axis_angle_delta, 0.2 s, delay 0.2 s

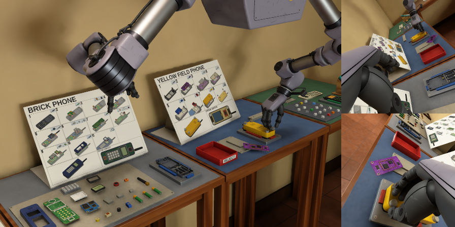R 185 -370 59, -1 0 -100, 22 98 0, 21, tips 14 28 124, 22 65 125, 5 63 125, -12 41 59, -27 39 54. L 320 281 293, 0 -17 -98, -18 97 -17, 96, tips 15 12 123, 26 -105 124, 5 -106 125, -16 -106 122, -40 -102 103. Base. Camera -834 987 767, 73 -58 -36, -63 -78 -3

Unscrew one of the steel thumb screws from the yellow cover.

right position: -0.1 0.0 0.0; rotation: 0.01 0.00 -1.00 49.1; gripper: 1.9; thumb: 0.1 0.2 0.0; index: 0.0 -0.1 0.0; middle: 0.0 0.1 0.1; ring: 0.0 -0.1 0.6; little: 0.0 -0.1 0.6
left position: 0.0 0.0 0.0; rotation: 0.96 -0.29 0.01 0.1; thumb: 0.0 0.0 0.0; middle: 0.0 0.0 0.0
base: 0.0 0.0 0.0
